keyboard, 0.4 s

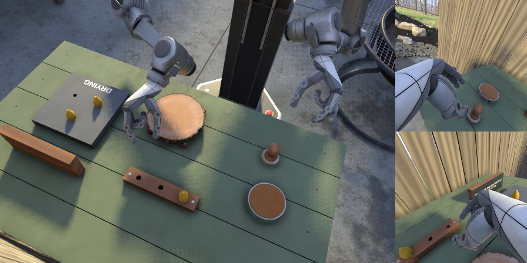R -116 684 412, 18 69 -70, -97 0 -25, 25, tips 14 22 134, 17 79 135, 7 47 80, -11 43 71. L 318 617 464, -52 70 -49, -69 0 73, 52, tips 13 -17 134, 26 -85 136, 7 -85 135, -11 -43 71. Base. Camera 791, 4 85 53, 100 -4 0

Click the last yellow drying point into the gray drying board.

R> d64 f7 s68 q8
